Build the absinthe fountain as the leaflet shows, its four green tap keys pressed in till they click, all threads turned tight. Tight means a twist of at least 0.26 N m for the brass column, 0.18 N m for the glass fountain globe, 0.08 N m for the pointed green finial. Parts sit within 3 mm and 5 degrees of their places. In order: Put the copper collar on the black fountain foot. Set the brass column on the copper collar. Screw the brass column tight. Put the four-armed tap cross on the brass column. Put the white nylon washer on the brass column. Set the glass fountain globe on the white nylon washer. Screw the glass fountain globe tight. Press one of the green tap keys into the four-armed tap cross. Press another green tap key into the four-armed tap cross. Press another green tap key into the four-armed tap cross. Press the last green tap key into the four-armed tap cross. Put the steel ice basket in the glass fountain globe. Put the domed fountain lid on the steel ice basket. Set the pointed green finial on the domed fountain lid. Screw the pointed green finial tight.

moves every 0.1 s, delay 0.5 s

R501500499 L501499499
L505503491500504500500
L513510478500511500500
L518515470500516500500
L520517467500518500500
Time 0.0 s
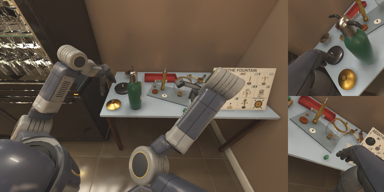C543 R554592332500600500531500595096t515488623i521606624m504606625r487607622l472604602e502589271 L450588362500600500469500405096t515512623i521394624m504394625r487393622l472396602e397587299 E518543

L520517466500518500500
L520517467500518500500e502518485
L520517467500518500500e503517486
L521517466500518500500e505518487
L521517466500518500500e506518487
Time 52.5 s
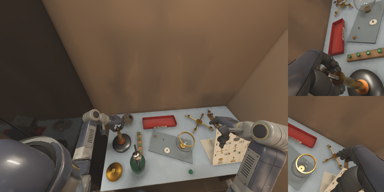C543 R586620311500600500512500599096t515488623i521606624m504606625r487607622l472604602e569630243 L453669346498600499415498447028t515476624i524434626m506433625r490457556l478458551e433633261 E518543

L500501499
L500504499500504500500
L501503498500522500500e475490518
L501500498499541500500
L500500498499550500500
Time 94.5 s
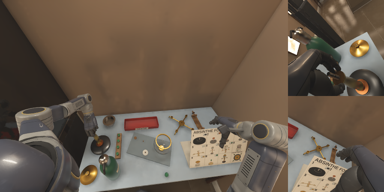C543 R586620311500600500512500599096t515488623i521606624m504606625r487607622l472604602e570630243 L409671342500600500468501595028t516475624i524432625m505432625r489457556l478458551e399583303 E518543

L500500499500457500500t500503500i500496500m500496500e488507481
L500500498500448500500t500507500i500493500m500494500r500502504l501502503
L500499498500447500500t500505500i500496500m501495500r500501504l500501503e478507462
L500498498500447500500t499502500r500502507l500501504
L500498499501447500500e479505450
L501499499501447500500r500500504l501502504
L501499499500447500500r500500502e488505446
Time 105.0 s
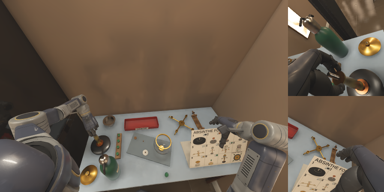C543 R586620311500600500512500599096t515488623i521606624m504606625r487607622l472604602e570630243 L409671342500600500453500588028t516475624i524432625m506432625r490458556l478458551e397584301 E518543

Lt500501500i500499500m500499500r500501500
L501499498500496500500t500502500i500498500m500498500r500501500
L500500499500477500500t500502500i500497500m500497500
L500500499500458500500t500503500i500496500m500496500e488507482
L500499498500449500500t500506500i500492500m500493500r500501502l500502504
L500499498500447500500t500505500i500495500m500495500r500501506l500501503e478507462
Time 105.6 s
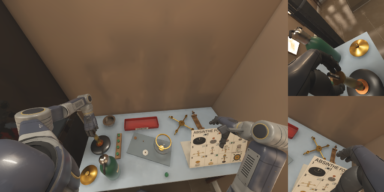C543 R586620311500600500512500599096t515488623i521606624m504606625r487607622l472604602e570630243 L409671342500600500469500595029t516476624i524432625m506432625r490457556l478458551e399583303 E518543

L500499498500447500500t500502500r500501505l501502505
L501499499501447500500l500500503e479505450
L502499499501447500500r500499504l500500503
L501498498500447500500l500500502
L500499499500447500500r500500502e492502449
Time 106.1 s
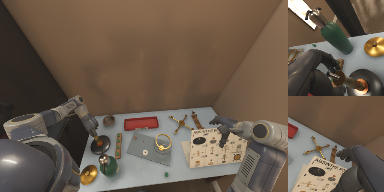C544 R586620311500600500512500599096t515488623i521606624m504606625r487607622l472604602e570630243 L409671342500600500424500565040t515481624i524426626m506426626r490459557l478459552e393586295 E518543

L501499499501449500500r500500502l500500501e493492458
L501499499501459500500r500501501l500500501
L501499499500469500500r500501501e493480491
L501499499500474500500l501501501e489462509
L501499499500476500500e490450528
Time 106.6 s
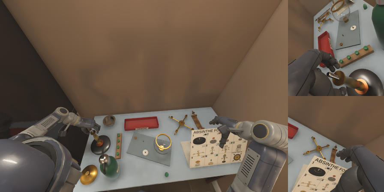C543 R586620311500600500512500599096t515488623i521606624m504606625r487607622l472604602e570630243 L409671342500600500405499469044t515483624i524424626m506424626r490459564l478460557e383589267 E518543

L500499500501483500500
hold
hold
hold
L501499498t500495500i500506500m500506500
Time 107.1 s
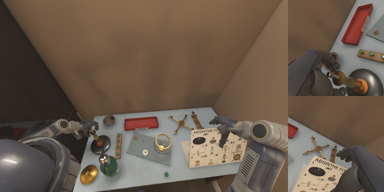C543 R586620312500600500512500599096t515488623i521606624m504606625r487607622l472604602e570630244 L409671342500600499451499413044t515483624i524424626m506424626r490460566l478460559e378578257 E518543

hold
Lt500495500i500506500m500506500
Lt499496500i500506500m500506500
Lt499496500i500506500m500506500
Lt500498499i500502499m500502499
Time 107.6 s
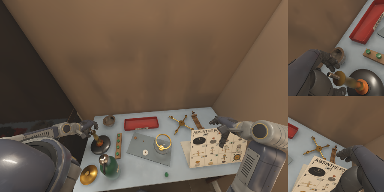C543 R586620311500600500512500599096t515488623i521606624m504606625r487607622l472604602e570630243 L409671342500600500464500407044t515483624i524424626m506424626r490460566l479461559e377568264 E518543

Lt501484496i499508498m500508497r500499498l500500499
Lt503471491i498514496m499513494r500500497l500500497
Lt503465487i497517494m499517492
Li497517494r500500497l501499497
Lt504466487i497519494m500518493r500500497
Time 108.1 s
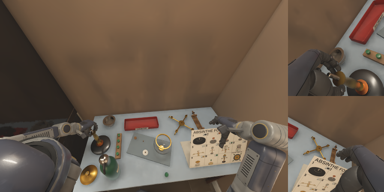C543 R586620311500600500512500599096t515488623i521606624m504606625r487607622l472604602e570630243 L409671342500600500464500407031t515478624i524432626m506431626r490460566l479461559e377568264 E518543

Ll501499498
L500499499500504500500r499500497l500500498
L500499499500515500500
L500499499500524500500t503466487r500499497l500500498
L500499498500528500500
L500499499500535500500e507522511
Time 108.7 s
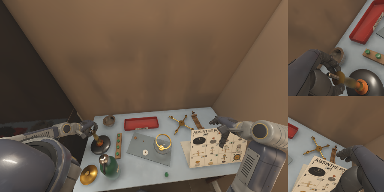C543 R586620311500600500512500599096t515488623i521606624m504606625r487607622l472604602e570630243 L409671342500600500464500407028t515475624i524433625m506432625r491460561l479460555e377568264 E518543

L500500499500545500500r499499499l500499499
L500500499501551500500e508508542
L501500499501553500500
L501500499500554500500t502466487r500499499l500499499
L501500498500554500500
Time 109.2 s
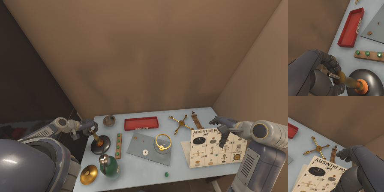C543 R586620311500600500512500599096t515488623i521606624m504606625r487607622l472604602e570630244 L409671342500600499432499427027t516475624i524433626m506432626r490459558l479460552e380584256 E518543

L501500498500554501500e522492554
L501499499500554501500
L501499499500554501500
L501500498500554501500e522491534
L501499499500542501500
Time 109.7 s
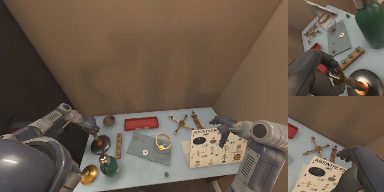C543 R586620311500600500512500599096t515488623i521606624m504606625r487607622l472604602e570630244 L409671342501600500401501516027t516475624i524433626m506432626r490458556l478458551e386588278 E518543

L501499499500520501500
hold
Lt500466487r500499500
hold
Lt500482495i499509497m500509497
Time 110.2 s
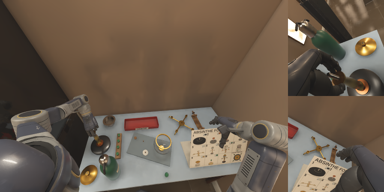C543 R586620311500600500512500599096t515488623i521606624m504606625r487607622l472604602e570630243 L409671342501600500460500591027t517475624i524433626m506433625r490458556l478458551e397584301 E518543

Lt501500500i500500501m500501500r500501500
Lt501501500i500498500m500499500
Lt500502500i499497500m500497500
L500500499500488500500t500503499i500497499m500496499
L500500498500466500500t499507500i500493500m500493500r500501502l500501501e491506487
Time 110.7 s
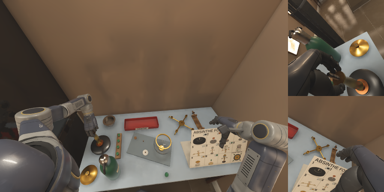C543 R586620311500600500512500599096t515488623i521606624m504606625r487607622l472604602e570630243 L409671342500600500469500595028t516475624i524433626m506433626r490457556l478458551e399583303 E518543

L500499498500451500500t499506500i500494500m500494500r500503503l501503503
L500499498500447500500t499503500r500501506l500501504
L500499498500447500500t499500500l500501503e478508459
L500499498500447500500r500500503l500499504
L501499498501447500500r500500502l501501504e480505448
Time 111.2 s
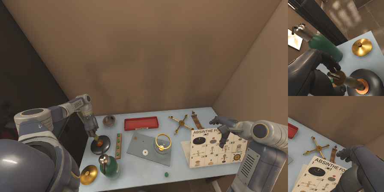C543 R586620311500600500512500599096t515488623i521606624m504606625r487607622l472604602e570630243 L409671342500600500455500589036t517479624i524429626m506428625r490458556l478458551e398583303 E518543

L501499499501447500500r500500502l501501504
L501498499500447500500r500500502e490502447
L501499498500447500500r500500502
L501499498501454500500r500500502e494491465
L502499499501465500500
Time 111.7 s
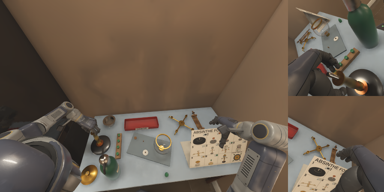C543 R586620311500600500512500599096t515488623i521606624m504606625r487607622l472604602e570630243 L409672342500600500400500509045t516483624i524423626m506423626r490460563l478460557e387588282 E518543

L501499500500472500500e491472502
L501500500500475500500e489455522
L500499499500479500500
L500498499501488500500
hold
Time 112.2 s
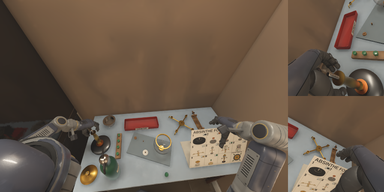C543 R586620311500600500512500599096t515488623i521606624m504606625r487607622l472604602e570630244 L409671342500600500434500425045t516483624i524423626m506423626r490460566l479461560e381587256 E518543

hold
hold
Lt499495500i500506500m500506500
hold
Li500506500m500506500
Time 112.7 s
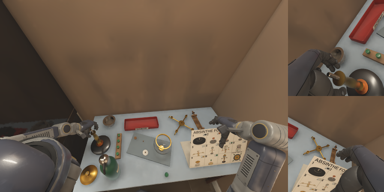C543 R586620311500600500512500599096t515488623i521606624m504606625r487607622l472604602e570630243 L409671342500600500465500406045t516483624i524423626m506423626r490460566l479461560e377568264 E518543

Lt500496500i500506499m500506499
Li500506500m500506500
Lt500496500i500501500m500501500
Lt501490498i499505499m500505498r500500499l500500499
Lt502477493i498511496m500511495r500500497l500500498
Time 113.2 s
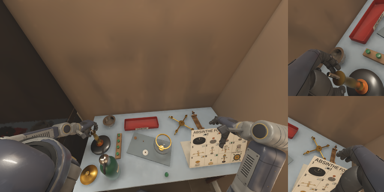C543 R586620311500600500512500599096t515488623i521606624m504606625r487607622l472604602e570630243 L409671342500600500465500406036t515479624i524429626m506429626r490460566l479461560e377568264 E518543

Lt504466487i497518494m499517492l501500497
Lm499517493r500500497
Lt503467488i497519494m499518493r500500497l501499497
Lr500500497
Lr500500497l500500498
Lr500500497l500500498
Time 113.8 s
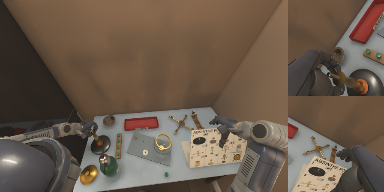C543 R586620311500600500512500599096t515488623i521606624m504606625r487607622l472604602e570630243 L409671342500600500465500407029t515475624i524432625m506432625r490460564l479461558e377568264 E518543

L500499499500505500500
L500500499500515500500r500499498l500499498
L500499499500524500500
L500499499501527500500
L500500499501534500500r499499499l500499499e507522509
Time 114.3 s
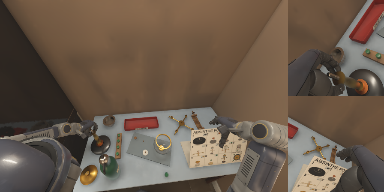C543 R586620311500600500512500599096t515488623i521606624m504606625r487607622l472604602e570630243 L409671342500600500464500407028t515475624i524433625m505432625r491460560l479460554e377568264 E518543

L500500499500544500500
L500499499500549500500
L500500499500551500500t502467487r500499499
L500500499500552500500
L501500499500551500500e517494555
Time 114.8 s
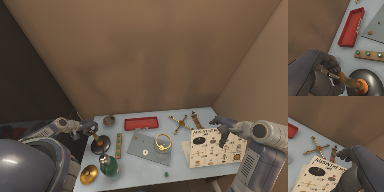C543 R586620311500600500512500599096t515488623i521606624m504606625r487607622l472604602e570630244 L409671342500600500433500426028t515475624i523433625m505433625r491459557l479459552e380584257 E518543

L501500499500551500500
L501499499500552501500
L501499499500552501500e524491542
L501500499500551501500
L501499499500538501500
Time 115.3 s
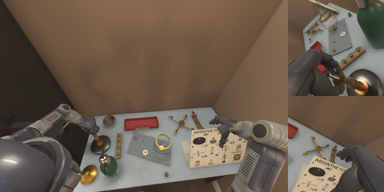C543 R586620311500600500512500599096t515488623i521606624m504606625r487607622l472604602e570630243 L409671342500600500401500512028t515475624i523433625m505433625r490458556l478459551e385589277 E518543

L501499499500517501500
Lt501467487i498518494r500499499
hold
Lt500469489i498517494m500516493
Lt500484496i499508498m500508497
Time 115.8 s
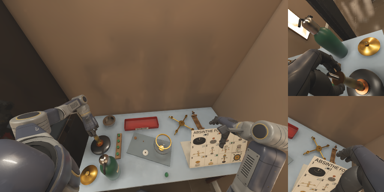C543 R586620311500600500512500599096t515488623i521606624m504606625r487607622l472604602e570630243 L409671342500600500451500587028t515475624i523433625m505433625r490458556l478459551e397585300 E518543

Lt501500500i499500500m500501500r500501500
Lt500502500i499498500m500499500
Lt500502500i500497500m500497500
L501500499500488500500t500503500i500496500m500496500e498501498
L501500499500468500500t500506500i500493500m500493500r500501502l500501501
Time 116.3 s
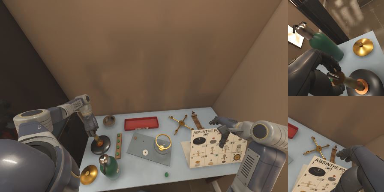C543 R586620311500600500512500599096t515488623i521606624m504606625r487607622l472604602e570630243 L409671342500600500458500591028t515475624i524433625m505433625r490457556l478459551e398584302 E518543

L500499498500456500500r500501506l500501503e483506474
L500499497500453500500t500503500m501496500r500501505l500501503
L499498498500453500500m501499500l501501506e480506461
L500498499501453500500t500499500r500500502
L501499499501452500500r500500502l500501504e483506453
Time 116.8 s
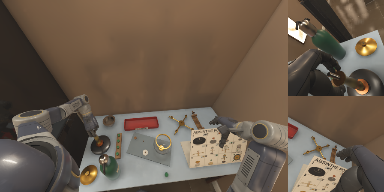C543 R586620311500600500512500599096t515488623i521606624m504606625r487607622l472604602e570630243 L409671342500600500446500584036t515480624i524428626m505428626r490458556l478459551e397584301 E518543

L501499499500452500500r500500502
L501499498500453500500r500500502l500500501e490503453
L501499498501453500500r500500502
L501499499501455500500r500500502e494494463
L501499499501458500500
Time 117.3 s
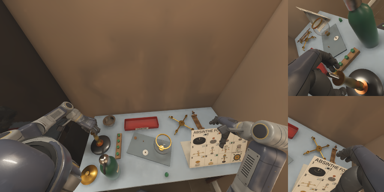C543 R586620311500600500512500599096t515488623i521606624m504606625r487607622l472604602e570630243 L409671342500600500400500509045t515483624i524423626m506424626r490460562l479461558e387588282 E518543

L501499499500465500500e491473494
L501498500500481499500
hold
L500500500501499500500
hold
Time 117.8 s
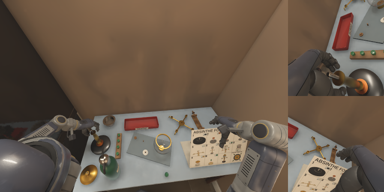C543 R586620311500600500512500599096t515488623i521606624m504606625r487607622l472604602e570630244 L409671342499600500431499428044t515483624i524423626m506424626r490460565l479461559e381588258 E518543

hold
Lt500495500i500505500m500506500
hold
Li500505500m500506500
Lt500496500i500505500m500506500
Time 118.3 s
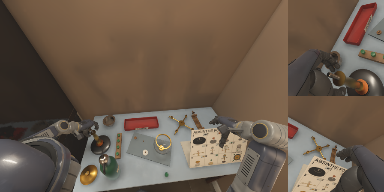C543 R586620311500600500512500599096t515488623i521606624m504606625r487607622l472604602e570630243 L409671342500600500451500413044t515483624i524423626m506424626r490460566l479461559e379581255 E518543

L500499498i500505500m500506500
Lt499501500i500506500m500501500
Lt500497499i500502499m500503498
Lt501483496i499508498m500510496r500500498l500500499
Lt503470491i498514496m499515494r500500497l501500497
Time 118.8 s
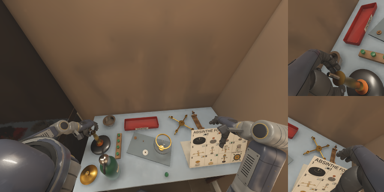C543 R586620311500600500512500599096t515488623i521606624m504606625r487607622l472604602e570630244 L409671342500600500451500413034t516478624i524429626m506430626r490460566l479461559e379581255 E518543

Lt503466488i498517495m499518493
Lt502476493i498513496m500514495r500500497l501499497
Lt502478493i498512496r500500497
Lt502477493i498513496l500500498
Lt502475492m499515494r500500497l500500498
Lt501477493i498512497m499513495l500500498
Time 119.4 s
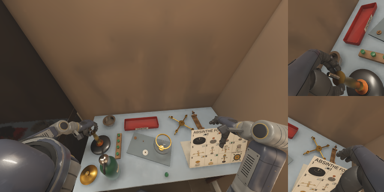C543 R586620311500600500512500599096t515488623i521606624m504606625r487607622l472604602e570630243 L409671342500600500451500413028t516475624i524432625m506432625r490460563l479461557e379581255 E518543

Lr499499497l500499498
Ll500499498
hold
hold
L501502499r500498499l500499499
L500504499500505500500
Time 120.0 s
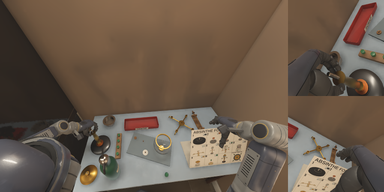C543 R586620311500600500512500599096t515488623i521606624m504606625r487607622l472604602e570630243 L409671342500600500451500413028t516475624i524432625m506432625r491460559l479460554e379581255 E518543

L500504499499521500500t502475492i498514496m500514495
L500504498499536500500t502471490i498516495m500516494
L500504498500545500500t501468488i498518494m500517493e508517527
L501504498500550500500e508508541
L502504497500551500500t496468488e511507547
L501504497500550500500m500515494e513502550
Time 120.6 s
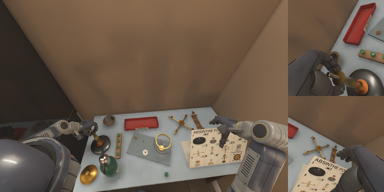C543 R586620311500600500512500599096t515488623i521606624m504606625r487607622l472604602e570630244 L408672342500600500448500415028t516475624i524432625m506432625r490458556l478458551e379583255 E518543

L501503497499534500500
L501503497499514500500
Lt493468487
L500503496
Lt494472490i499516495m500512495
